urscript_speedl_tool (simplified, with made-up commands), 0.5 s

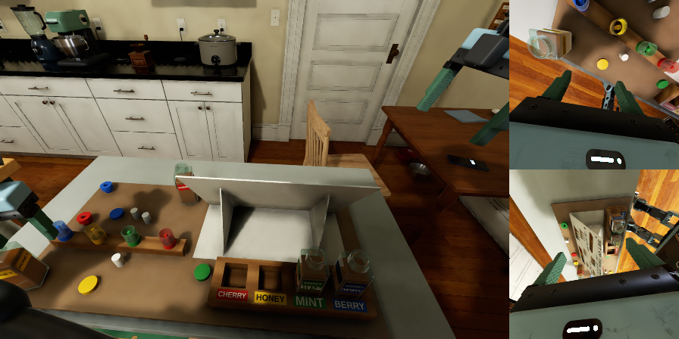R 328 165 330, -25 97 -3, 8 -1 -100, 110. L -450 372 238, 1 100 -1, 98 -1 21, 80. Base. Head 15 40. Camera 580, 0 64 77, 100 0 0

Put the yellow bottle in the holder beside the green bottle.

right: speedl(in_tool([0.000, 0.000, 0.000, 0.00, 0.00, 0.00]), a=5)
right: rq_move(0)
left: speedl(in_tool([0.048, -0.188, 0.018, 0.00, 0.00, -0.09]), a=5)
left: rq_move(70)
set_base([0.000, 0.000, 0.000])
set_head([0.00, 0.00])
